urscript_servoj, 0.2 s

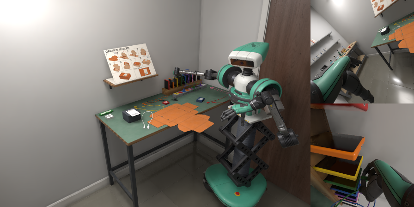R joints -11 73 30 62 2 -81 17, 192 -881 1016, -76 -37 -54, 39 -92 8, 0, tips 13 38 105, 18 58 108, 6 45 63, -10 43 56, -22 42 51. L joints 7 48 45 132 85 -96 -6, 369 343 1129, 24 -13 -96, -84 46 -27, 96, tips 15 12 123, 21 -106 124, 4 -106 125, -13 -107 122, -28 -104 102. Torso joints 272. Base. Camera 1075 1281 1763, -24 -88 -42, -96 28 -4
servoj([-0.1865, 1.2662, 0.5286, 1.0845, 0.0427, -1.4088, 0.2929]) # right
rq_move(255) # right
set_thumb([0.013, 0.038, 0.105]) # right
set_index([0.018, 0.058, 0.108]) # right
set_middle([0.006, 0.045, 0.063]) # right
set_ring([-0.010, 0.043, 0.056]) # right
set_little([-0.022, 0.042, 0.051]) # right
servoj([0.1263, 0.8353, 0.7794, 2.3064, 1.4863, -1.6811, -0.1093]) # left
rq_move(0) # left
set_thumb([0.015, 0.012, 0.123]) # left
set_index([0.021, -0.106, 0.124]) # left
set_middle([0.004, -0.106, 0.125]) # left
set_ring([-0.013, -0.107, 0.122]) # left
set_little([-0.028, -0.104, 0.102]) # left
set_torso([0.272])
set_base([0.000, 0.000, 0.0000])

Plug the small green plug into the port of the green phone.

servoj([-0.1778, 1.2649, 0.5016, 1.0724, 0.0437, -1.3960, 0.3138]) # right
rq_move(254) # right
set_thumb([0.022, 0.062, 0.088]) # right
set_index([0.024, 0.034, 0.090]) # right
set_little([-0.021, 0.042, 0.051]) # right
servoj([0.1297, 0.8411, 0.7718, 2.3070, 1.4848, -1.6776, -0.1034]) # left
set_base([0.000, 0.000, 0.0001])
